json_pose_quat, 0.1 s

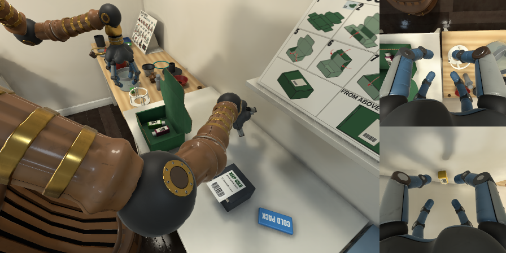R 878 -92 92, 59 36 -72, 12 84 53, 83, tips 0 -51 179, 52 0 179, 0 51 179, -51 0 179. L 475 323 176, 0 0 -100, -71 70 0, 70, tips 0 45 179, 45 0 179, 0 -45 179, -44 0 179. Base. Camera 367 -547 651, 36 62 -70, 88 -47 3
{"right": {"position": [0.878, -0.092, 0.092], "rotation": [0.284, 0.144, 0.916, 0.244], "gripper": 0.083, "thumb": [0.000, -0.051, 0.179], "index": [0.052, 0.000, 0.179], "middle": [0.000, 0.051, 0.179], "ring": [-0.051, 0.000, 0.179]}, "left": {"position": [0.475, 0.323, 0.176], "rotation": [0.001, 0.385, -0.923, -0.001], "gripper": 0.070, "thumb": [0.000, 0.045, 0.179], "index": [0.045, 0.000, 0.179], "middle": [0.000, -0.045, 0.179], "ring": [-0.044, 0.000, 0.179]}, "base": [0.000, 0.000, 0.000]}

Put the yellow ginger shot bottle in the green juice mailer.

{"right": {"position": [0.907, -0.070, 0.079], "rotation": [0.307, 0.127, 0.913, 0.236], "index": [0.051, 0.000, 0.179], "middle": [0.000, 0.051, 0.178], "ring": [-0.051, 0.000, 0.178]}, "left": {"index": [0.045, 0.001, 0.178], "middle": [0.000, -0.044, 0.178], "ring": [-0.045, 0.001, 0.178]}}
